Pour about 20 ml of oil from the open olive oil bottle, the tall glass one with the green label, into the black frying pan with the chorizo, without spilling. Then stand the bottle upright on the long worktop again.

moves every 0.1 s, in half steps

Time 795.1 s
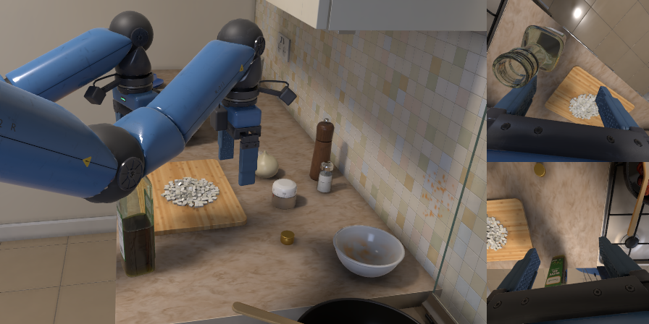C527 R502606447501600501537501407094e460572382 L455608464501600501436500577094e390572420

hold
R498494505503506499500 L497498501
R494488513508514497500 L495498507500498500500
R492482518515520496500 L493498512500496500500
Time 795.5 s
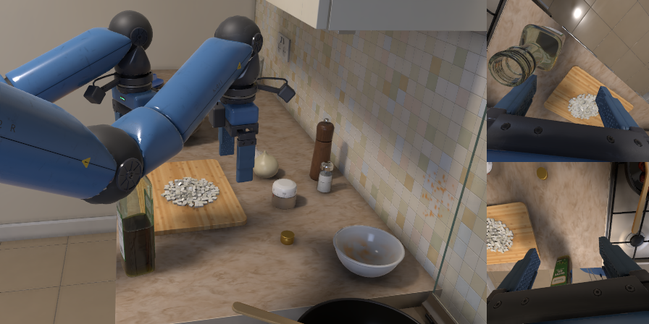C527 R501604449502600505530504405094e460572382 L454608465501600501435500576094e390572420

R491478520517526496500 L489498515501496498500
R490476522517528496500 L487498520503496499500
R488474523519530497500 L485500524503494499500
R487474525521530498500 L483498528501494498500
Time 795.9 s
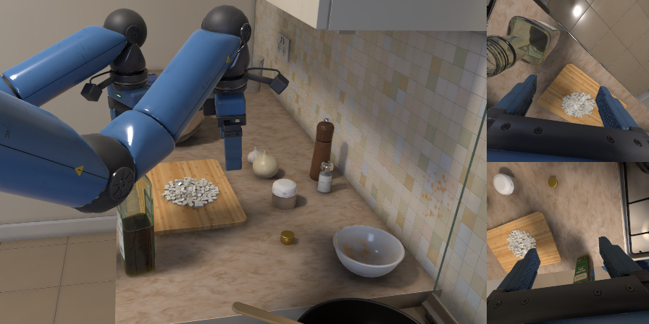C527 R499599454507598518509518402094e457575381 L451608470502600502432500573094e389572422

R485472524521530498500 L481498533501492498500
R481472522521530498500 L479498539503492497500
R480474520522530501500 L475498542503490497500
R479474519521530503500 L474498545503490497500
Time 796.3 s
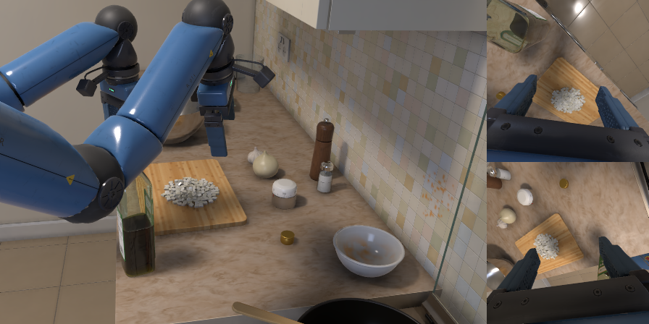C527 R495593459513594532486533407094e454578380 L446607478504600504427500569094e386572426

R477472518521530503500 L471496551506490496500
R476472516521530503500 L468496554506488496500
R477474514523530503500 L467498555506488496500
R472474514522528505500 L466496557507488494500
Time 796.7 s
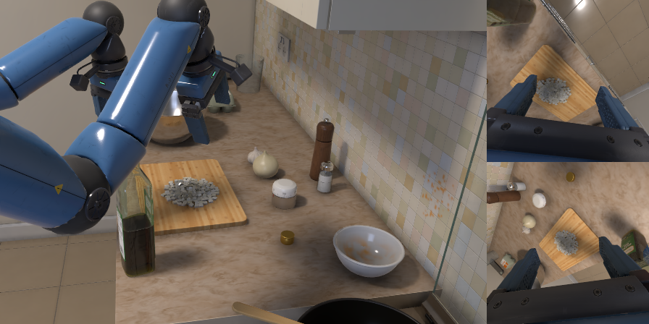C527 R489587462520588543465547419094e450581379 L439607490506599509422500562094e382572430

R471474511522528505500 L466496557507488494500
R468476508524528506500 L465496555507488494500
R468476508524528506500 L464494556508488492500
R467478505523528508500 L464494556510488493500
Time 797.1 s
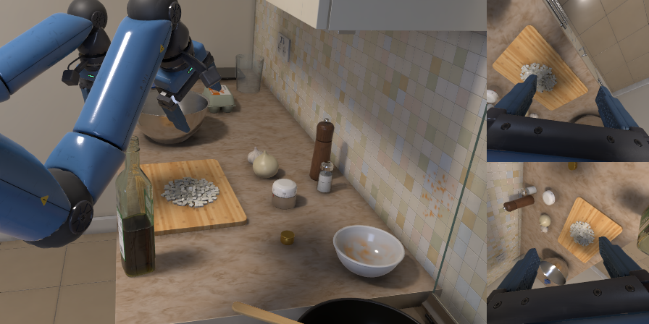C527 R483582464526581553447558438094e445585377 L431606503511598515416501555094e377572435

R463478504523528508500 L464494556510490493500
R462482501523528508500 L465496555510490493500
R463482499522526510500 L464494556510490491500
R462484497522526510500 L466494553510490491500
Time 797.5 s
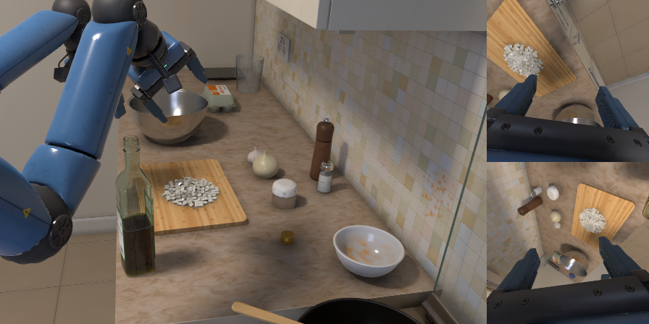C527 R475578464532573560432562461094e438589374 L424605516515596523412502548094e372572439

R461486494524526510500 L468494547510492493500
R460490491524526510500 L474496539507494494500
R461490489524528510500 L479496532507494494500
R460492487522528510500 L482496525506496496500
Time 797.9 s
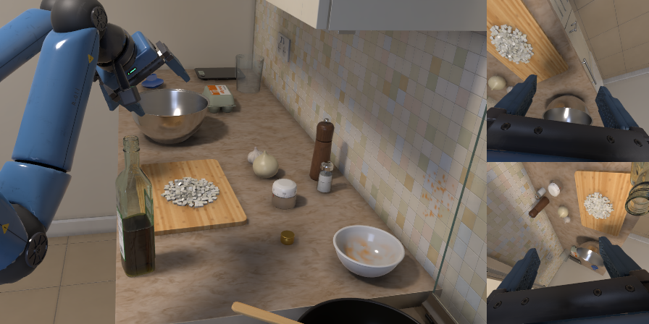C527 R466575462540564565421561488094e432594370 L418604524517594529410503544094e368572441

R461498485522526510500 L488498517505498498500
R460502482522526510500 L493498510503498497500
R461504479521528511500
R462506477522528510500 L500498500500500500500
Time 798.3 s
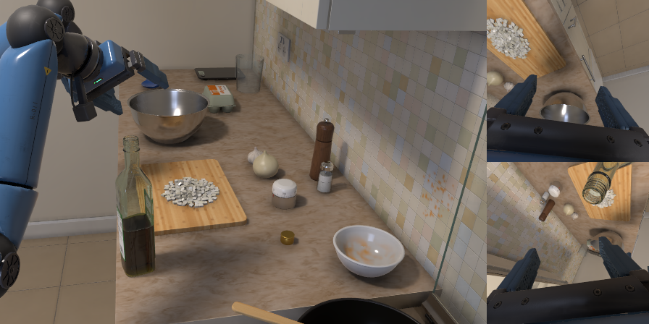C527 R457576458549557566417554515094e425598364 L417604526518593531410504543094e367572442

R461512474522528510500
R461518474522528510500
R464522473523528508500
R465526471523528508500
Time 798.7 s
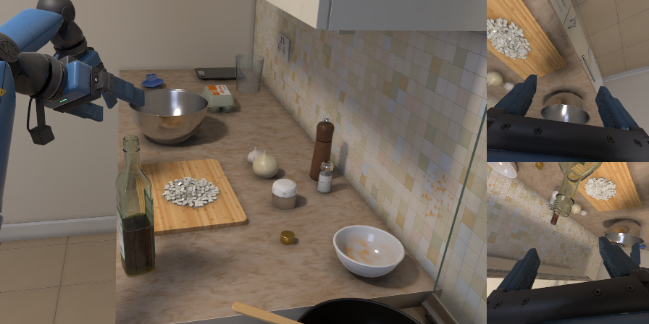C527 R449580452560549563420544541094e419602355 L417604526518593531410504543094e367572442

R465532471522528505500
R466540472522528505500
R468546473524528506500
R470554474524528504500
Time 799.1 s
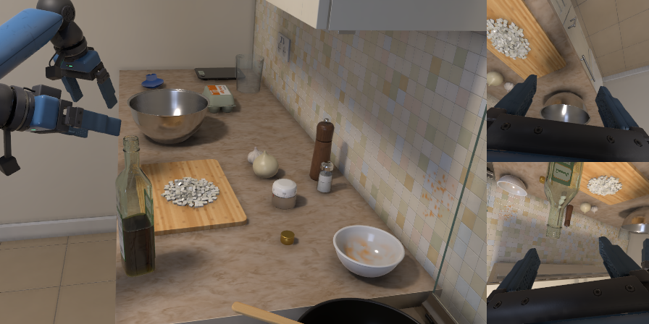C527 R441589446571541557430531564094e415605346 L417604526518593531410504543094e367572442

R472560475525528502500
R476568476526526505500
R481574479526526505500
R485576480526524505500
